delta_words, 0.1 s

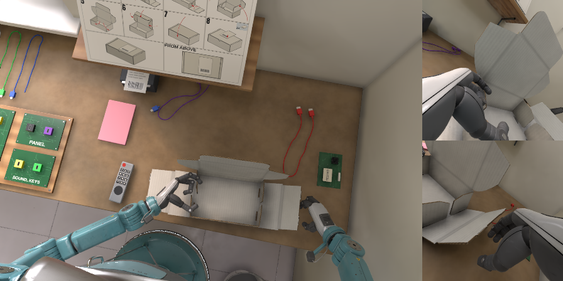R 298 1220 31, -23 97 3, -8 -5 100, 40, tips 15 19 125, 21 75 125, 4 75 125. L -37 1208 100, 98 15 -15, -15 -3 -99, 43, tips 15 -6 114, 15 -83 116, 6 -44 74. Base. Camera 1286, 0 98 22, 100 0 0

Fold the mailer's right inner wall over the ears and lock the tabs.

R down 1 away 1 tipaway 0 open 1t500500500i500500500m500500501 L left 2 down 16 tipleft 1 open 4t487503498i496498499m500500500 B500500500
